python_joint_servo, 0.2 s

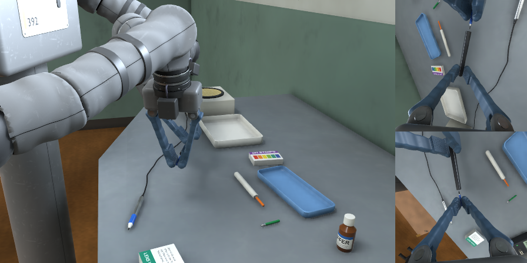R joints 53 41 -62 119 -149 117 120, 430 -127 96, 0 17 -99, 100 0 0, 3. L joints 54 18 -79 125 85 -142 55, 427 2 96, 48 0 -88, -88 0 -48, 10. Camera 607 -787 427, -19 91 -37, 98 20 0
right.servo_j([0.929, 0.718, -1.082, 2.085, -2.597, 2.045, 2.095])
right.gripper.move(0.003)
left.servo_j([0.942, 0.310, -1.385, 2.183, 1.487, -2.476, 0.953])
left.gripper.move(0.010)

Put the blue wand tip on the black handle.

right.servo_j([0.935, 0.707, -1.086, 2.083, -2.600, 2.051, 2.101])
right.gripper.move(0.002)
left.gripper.move(0.008)
